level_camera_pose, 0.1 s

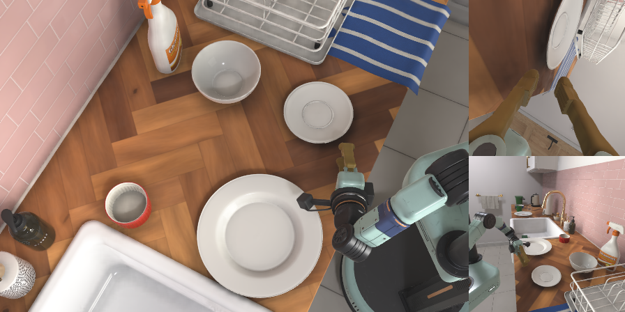R 178 1031 404, 8 45 89, 4 -89 45, 24. Camera 1992, -4 93 37, 100 5 0
R545758351508545589504411545024

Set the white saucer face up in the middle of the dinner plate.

R544757351507545589503411545024
